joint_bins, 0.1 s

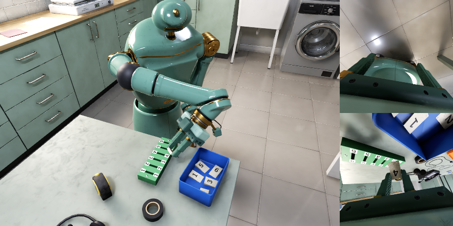R joints 136 14 -115 69 151 -153 25, 673 -238 819, -5 -71 -70, 100 -8 1, 27. L joints 13 -3 -43 118 43 -141 92, 347 31 477, 0 0 -100, 0 -100 0, 110. Torso joints 52. Camera 1109 -470 1349, -71 36 -61, 47 88 -2

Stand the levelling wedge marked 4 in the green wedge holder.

132 127 118 148 117 134 126 50 128 128 128 128 128 129 128 255 128
